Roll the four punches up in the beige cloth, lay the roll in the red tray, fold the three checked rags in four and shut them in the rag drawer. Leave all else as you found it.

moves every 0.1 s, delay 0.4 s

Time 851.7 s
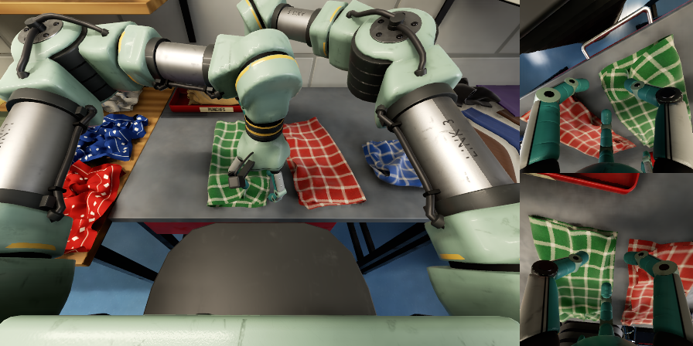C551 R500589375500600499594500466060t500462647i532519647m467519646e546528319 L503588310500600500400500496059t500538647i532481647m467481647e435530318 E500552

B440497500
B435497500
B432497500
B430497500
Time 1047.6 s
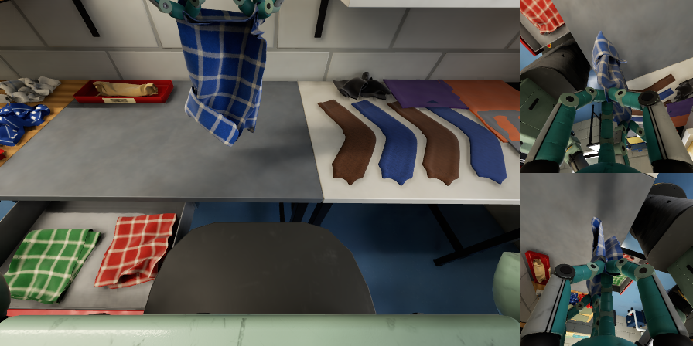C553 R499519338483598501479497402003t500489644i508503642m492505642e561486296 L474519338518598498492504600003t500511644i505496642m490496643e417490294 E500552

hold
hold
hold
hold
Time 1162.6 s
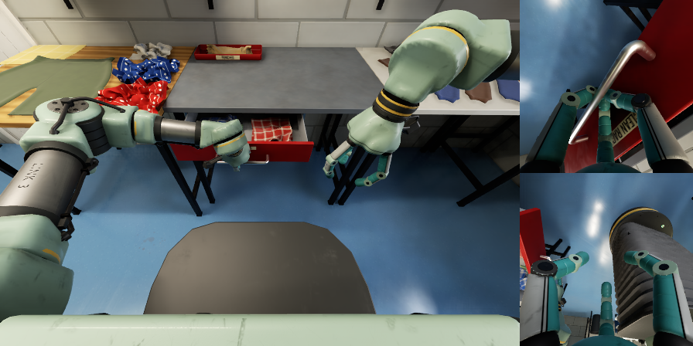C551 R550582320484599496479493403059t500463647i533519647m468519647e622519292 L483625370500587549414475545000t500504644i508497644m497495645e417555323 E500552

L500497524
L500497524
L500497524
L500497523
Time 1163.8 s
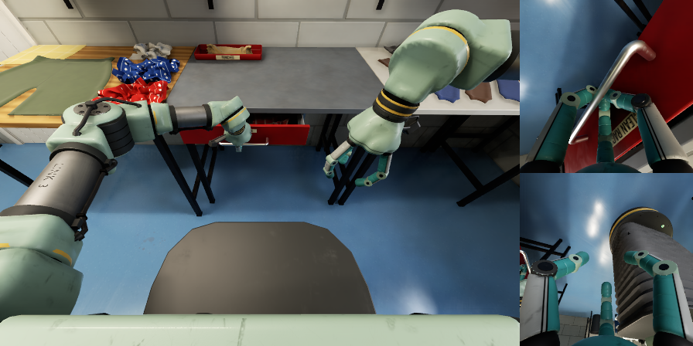C551 R550582320484599496479493403059t500463647i533519647m468519647e622519292 L483625392500587549414475545000t500504644i508497644m497495645e426558325 E500552

L500498514
L500497512
L500497510
hold
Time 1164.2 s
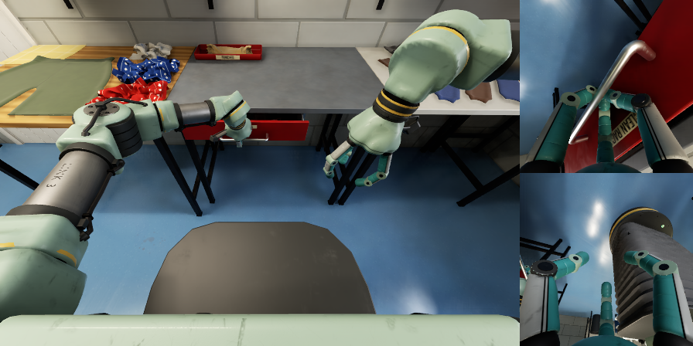C552 R547585318484599496479493403059t500463647i533519647m468519647e620522290 L481628396500587549414475545000t500505644i508497644m497495645e427561324 E500552

hold
hold
hold
L500498501
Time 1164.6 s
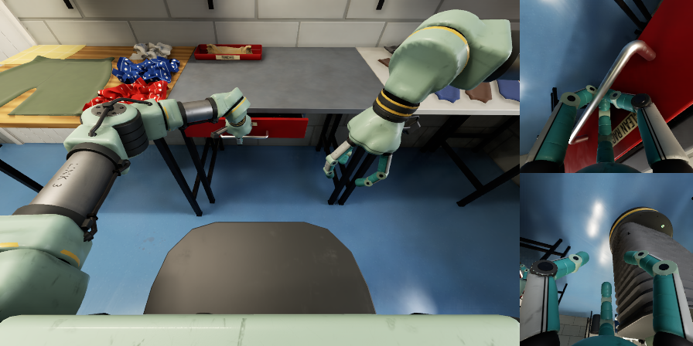C552 R547585318484599496479493403059t500463647i533519647m468519647e620522290 L481628400500587549414475545000t500504644i508497644m497495645e429562325 E500552

L500498503
L500498504
L500497505
L500497505
L500497505
L500498505
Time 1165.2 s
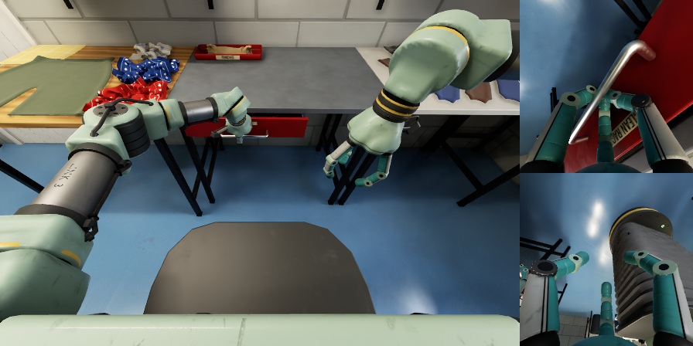C552 R547585318484599496479493403059t500463647i533519647m468519647e620522290 L481628400500587549414475545000t500504644i508497644m497495645e430562325 E500552

L500498504
L500498504
L500497504
L500497505
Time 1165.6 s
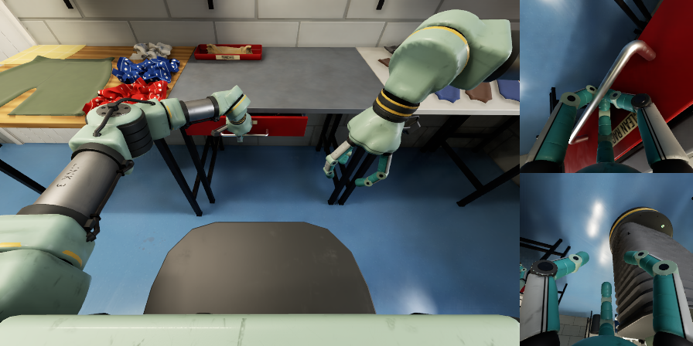C552 R547585318484599496479493403059t500463647i533519647m468519647e620522290 L481628402500587549414475545000t500504644i508497644m497495645e431562325 E500552

L500498505
L500498505
L500498504
L500497504
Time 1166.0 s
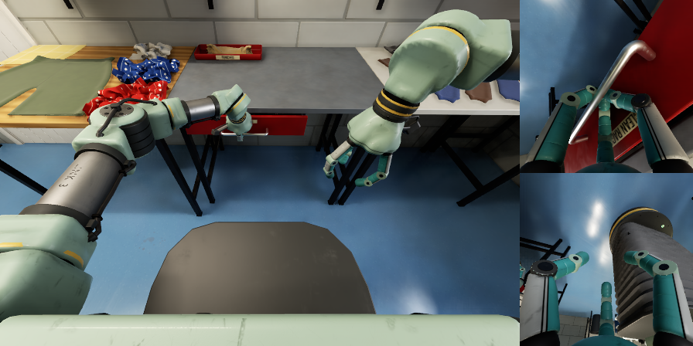C552 R547585318484599496479493403059t500463647i533519647m468519647e620522290 L481628403500587549414475545000t500504644i508497644m497495645e432562325 E500552

L500497504
L499497505
L500498505
L500498505
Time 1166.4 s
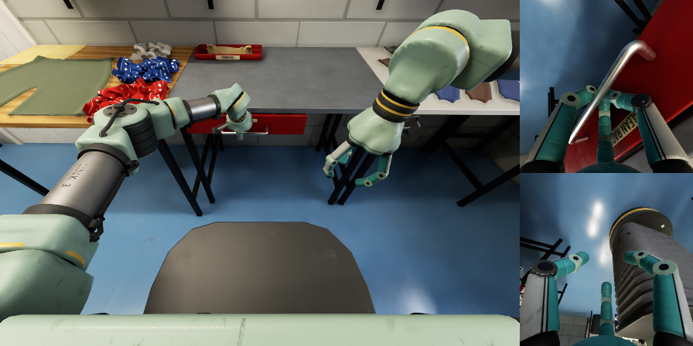C552 R547585318484599496479493403059t500463647i533519647m468519647e620522290 L481628405500587549414475545000t500505644i508497644m497495645e434563325 E500552

L500497504
L500497504
L500497504
L500498505
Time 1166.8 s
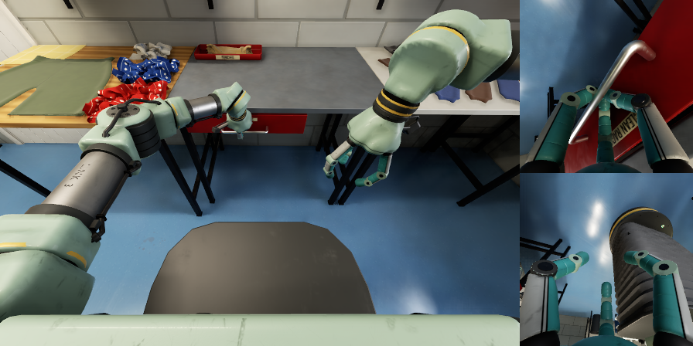C552 R547585318484599496479493403059t500463647i533519647m468519647e620522290 L481628407500587549414475545000t500504644i508497644m497495645e435563325 E500552

L500498504
L499498503
L499497503
L499497505
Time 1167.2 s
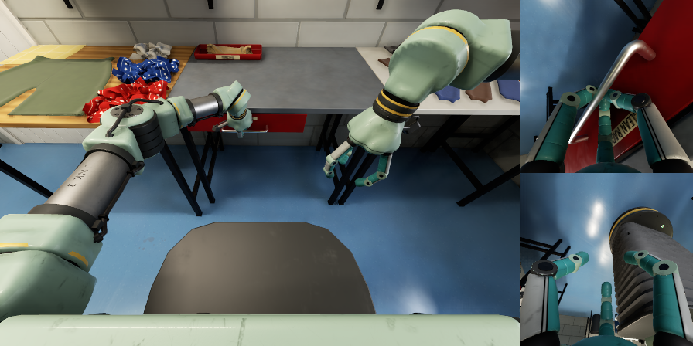C552 R547585318484599496479493403059t500463647i533519647m468519647e620522290 L481628408500587550414475545000t500505644i508497644m497495645e437563325 E500552

L499497506
L499499499
L499498498
hold
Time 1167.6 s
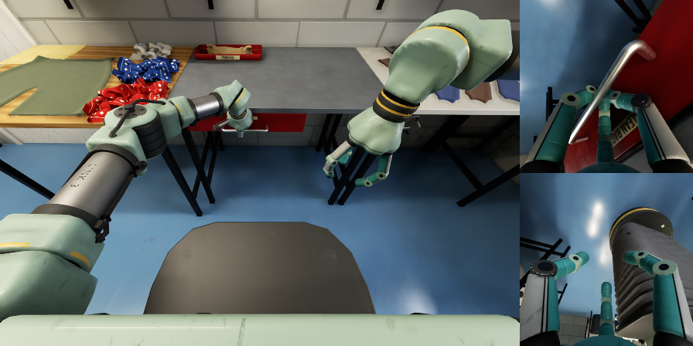C551 R550582320484599496479493402059t500463647i533519647m468519647e622519292 L483625411500587549414475545000t500504644i508497644m498494645e440561327 E500552

hold
hold
hold
L500497499i476512482m524518479
